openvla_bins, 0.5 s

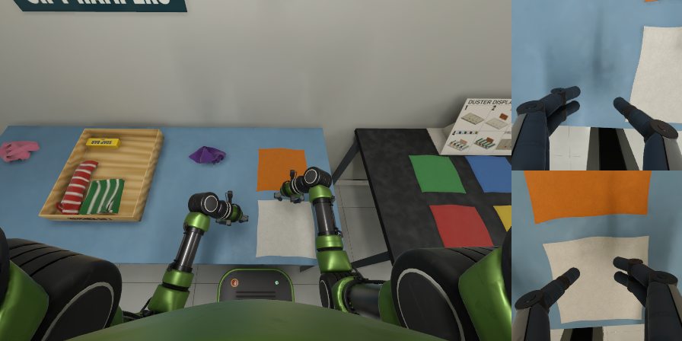R 141 125 937, 0 43 91, 100 1 0, 47, tips 0 -33 145, 12 31 146, -12 32 147. L -93 203 872, -1 42 91, 100 5 -2, 46, tips 0 32 146, 12 -31 147, -12 -31 147. Base. Head 0 60. Camera 990, 0 -50 -87

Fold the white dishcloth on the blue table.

128 131 144 120 129 130 100 128 127 128 128 129 128 128 129 128 177 158 128 123 132 134 101 128 129 128 128 128 128 128 127 128 128 128 128 128 128
